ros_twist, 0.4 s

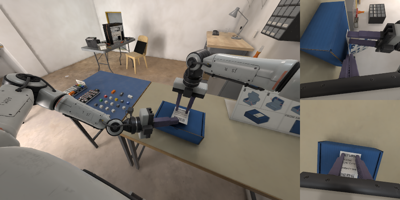R 540 19 86, 4 0 -100, -2 -100 0, 40. L 446 36 95, 60 -78 -17, 25 -3 97, 0. Base. Camera 146 33 472, 68 29 -67, 40 -92 0

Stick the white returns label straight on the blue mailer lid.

right_twist: {linear: {x: 0.000, y: 0.000, z: 0.000}, angular: {x: 0.00, y: 0.00, z: 0.00}}
right_gripper: {position: 0.040}
left_twist: {linear: {x: -0.001, y: -0.001, z: 0.000}, angular: {x: 0.00, y: 0.00, z: 0.00}}
left_gripper: {position: 0.014}
cmd_vel: {linear: {x: 0.000, y: 0.000}, angular: {z: 0.000}}
